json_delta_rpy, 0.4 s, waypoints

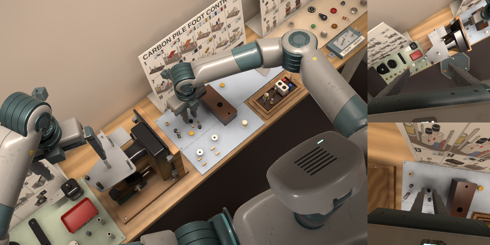R 559 113 36, 0 0 -100, 34 -94 0, 25. L 361 451 400, 0 0 -100, 0 -100 0, 128. Base. Camera -54 238 1260, 44 -7 -90, -33 -94 -9

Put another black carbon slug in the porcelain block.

{"right": {"position": {"x": 0.8, "y": 0.0, "z": -18.7}}, "left": {"position": {"x": -0.1, "y": -0.2, "z": 0.1}, "rotation": {"roll": 0.1, "pitch": -0.1, "yaw": 0.0}}}
